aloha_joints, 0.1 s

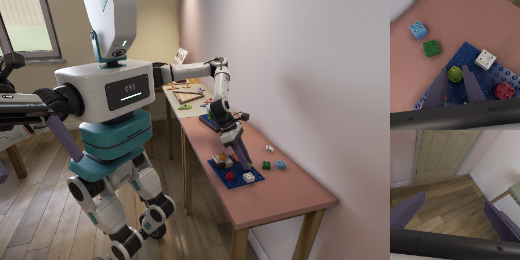R joints -18 69 78 143 -94 99 13, 357 -409 318, 82 -7 -56, 14 -94 31, 128. L joints 100 40 -114 108 -121 65 86, 558 196 29, 50 7 -86, 13 -99 0, 31. Torso joints 293. Base. Camera 775 -547 554, -48 76 -44, 85 53 0
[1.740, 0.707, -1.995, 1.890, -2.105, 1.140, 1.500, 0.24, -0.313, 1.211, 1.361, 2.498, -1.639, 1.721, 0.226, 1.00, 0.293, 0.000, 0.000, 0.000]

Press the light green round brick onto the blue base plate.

[1.738, 0.707, -1.996, 1.890, -2.108, 1.139, 1.502, 0.36, -0.313, 1.210, 1.360, 2.499, -1.640, 1.720, 0.226, 1.00, 0.293, 0.000, 0.000, 0.000]
